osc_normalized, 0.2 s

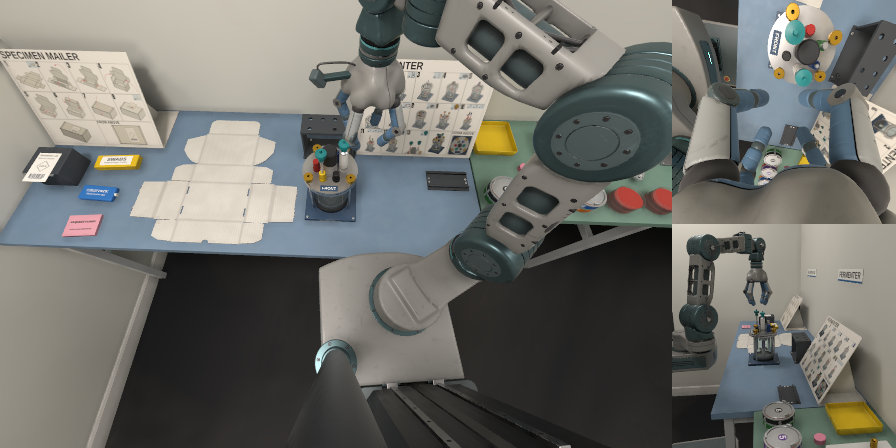R 391 71 345, 0 0 -100, 80 -60 0, 60, tips 0 -39 157, 39 0 158, 0 39 157, -39 0 157. Base. Camera -1 159 754, 40 -2 -92, -6 -100 0

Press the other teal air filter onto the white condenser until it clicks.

[-0.101, -0.152, 0.017, 0.000, 0.000, 0.000, 0.25, 0.000, 0.000, 0.000, 0.000, 0.000, 0.000, 0.000, 0.000, 0.000, 0.000, 0.000, 0.000, 0.000, 0.000, 0.000]
